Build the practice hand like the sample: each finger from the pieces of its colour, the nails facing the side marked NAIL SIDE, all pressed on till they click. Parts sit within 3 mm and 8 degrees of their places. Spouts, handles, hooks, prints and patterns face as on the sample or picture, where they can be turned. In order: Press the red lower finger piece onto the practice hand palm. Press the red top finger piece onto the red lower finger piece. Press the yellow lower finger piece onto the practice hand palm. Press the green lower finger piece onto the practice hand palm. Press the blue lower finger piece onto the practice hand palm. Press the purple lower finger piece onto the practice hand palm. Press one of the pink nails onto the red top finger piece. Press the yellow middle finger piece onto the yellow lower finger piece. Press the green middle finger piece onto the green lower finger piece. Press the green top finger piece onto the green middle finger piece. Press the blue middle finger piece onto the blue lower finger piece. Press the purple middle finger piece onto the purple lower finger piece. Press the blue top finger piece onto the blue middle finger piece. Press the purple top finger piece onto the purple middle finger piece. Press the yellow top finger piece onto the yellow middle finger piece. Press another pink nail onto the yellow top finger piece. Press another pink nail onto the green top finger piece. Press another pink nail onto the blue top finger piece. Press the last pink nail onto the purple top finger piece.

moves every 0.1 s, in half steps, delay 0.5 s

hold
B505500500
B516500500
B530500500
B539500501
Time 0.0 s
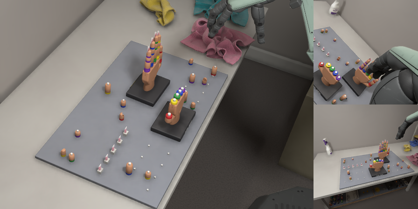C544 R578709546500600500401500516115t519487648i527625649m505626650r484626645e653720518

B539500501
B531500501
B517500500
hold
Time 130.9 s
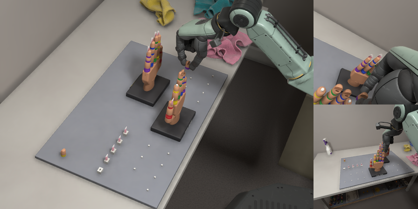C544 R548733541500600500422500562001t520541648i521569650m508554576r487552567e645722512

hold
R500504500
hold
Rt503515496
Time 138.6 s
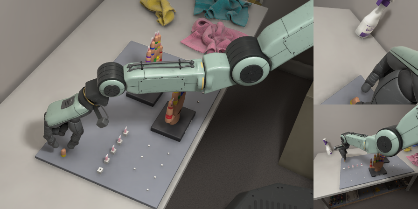C544 R464775493501600500400501503010t519536648i521577650m508552589r487548580e578699504

Rt500504500i501495500
Ri501495500
R501500498500502500500t500499500i500499500
Rt501505498i501494498m500500499r500500499
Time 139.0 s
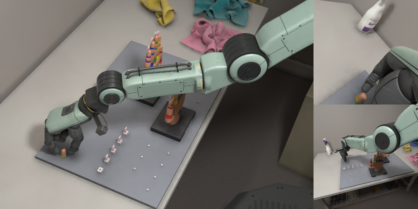C544 R464781493501600500400501504008t519537648i521576650m508552589r487548580e576697504

Rt501512496i501489496m500500496r500500496
Rt501515495i502486495
Rm500500496r500500496
R500498500t502514496m500500496r500500497
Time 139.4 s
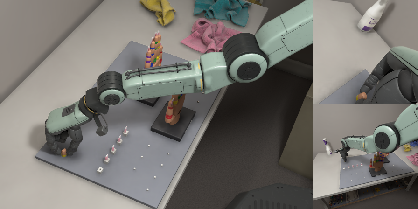C544 R464781493501600500400501504002t519540649i521571651m508552589r487548580e576697504

R500488500500504500500m500500496r500500497
R502478501500508500500m500500496r500501497
R506476502500516500500
R510480501500524500500t503514496m500500496r500501497
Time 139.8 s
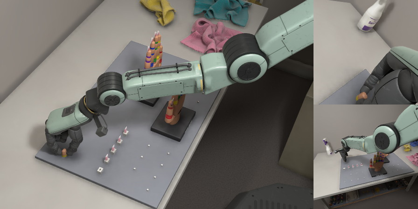C544 R464781493501600500400501505000t519541648i522569650m508552586r487548576e576697504

R515480501502530501500
R523482501502536501500m500501497r500501497
R527480501500536500500
R532482505501536498500
